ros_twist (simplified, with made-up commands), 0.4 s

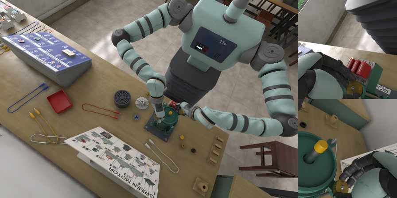R 465 -47 974, -1 -2 -100, 67 75 -2, 18, tips 13 24 104, 20 55 105, 5 54 104. L 370 51 974, 0 2 -100, 44 90 2, 17, tips 13 -25 104, 21 -55 105, 5 -55 104. Base. Camera 748 -48 1659, -45 -11 -89, -51 85 15

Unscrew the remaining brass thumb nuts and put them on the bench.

right_twist: {linear: {x: 0.001, y: 0.000, z: 0.001}, angular: {x: 0.01, y: 0.02, z: 1.97}}
right_gripper: {position: 0.003}
right_thumb: {thumb_x: 0.000, thumb_y: 0.000, thumb_z: 0.000}
right_index: {index_x: 0.000, index_y: -0.002, index_z: 0.001}
right_middle: {middle_x: 0.000, middle_y: 0.000, middle_z: 0.000}
left_twist: {linear: {x: -0.003, y: 0.000, z: -0.001}, angular: {x: -0.01, y: 0.00, z: 1.96}}
left_gripper: {position: 0.002}
left_thumb: {thumb_x: 0.002, thumb_y: -0.003, thumb_z: -0.001}
left_index: {index_x: 0.000, index_y: 0.003, index_z: -0.001}
left_middle: {middle_x: 0.000, middle_y: 0.004, middle_z: 0.000}
cmd_vel: {linear: {x: 0.000, y: 0.000}, angular: {z: 0.000}}
